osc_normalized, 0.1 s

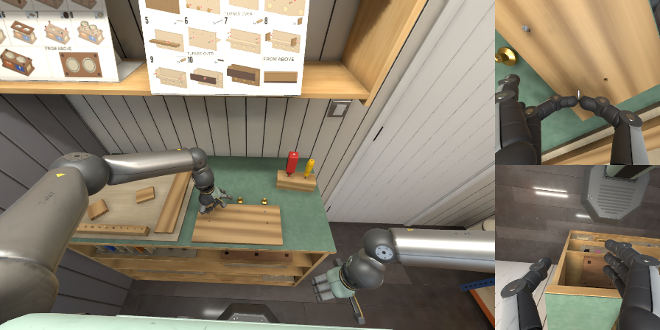R 256 -280 903, -1 0 -100, -18 98 0, 83, tips 0 -51 145, 23 50 147, 0 50 146, -23 50 147. L 542 174 909, 2 -2 -100, -76 65 -3, 2, tips 0 12 129, 23 -90 139, 0 -8 130, -23 -90 138. Base. Head 2 47. Camera 135 2 1641, 68 3 -73, 4 -100 0

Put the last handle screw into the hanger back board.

[0.000, 0.000, 0.000, 0.000, 0.000, 0.000, -0.32, 0.000, 0.000, 0.000, 0.000, 0.000, 0.000, 0.000, 0.000, 0.000, 0.000, 0.000, 0.000, 0.003, 0.001, -0.001, 0.000, 0.000, 0.000, 1.00, 0.000, 0.000, 0.000, 0.000, 0.000, 0.000, 0.000, 0.000, 0.000, 0.000, 0.000, 0.000, 0.000, 0.000, 0.000, 0.000, 0.000]
